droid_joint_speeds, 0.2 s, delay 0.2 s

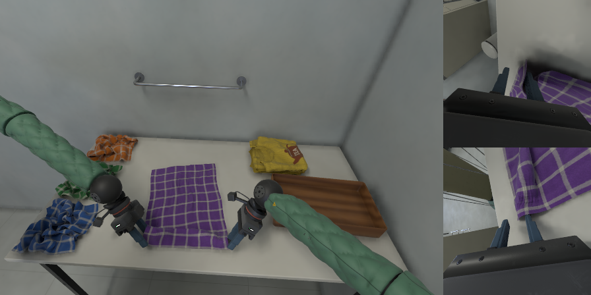R joints 70 50 -93 106 -72 79 -60, 610 -181 40, -50 30 -81, 84 40 -37, 34. L joints 85 51 -123 132 70 -29 24, 479 70 40, -5 -61 -79, 84 40 -37, 34. Torso joints 709. Base. Camera 264 -315 745, 68 36 -64, 48 -88 2

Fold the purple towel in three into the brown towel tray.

[0.22, -0.07, -0.08, 0.15, -0.49, 0.11, 0.19, 0.65, 0.18, 0.09, -0.03, 0.19, -0.17, -0.36, 0.27, 0.64, -0.001, 0.000, 0.000, 0.00]
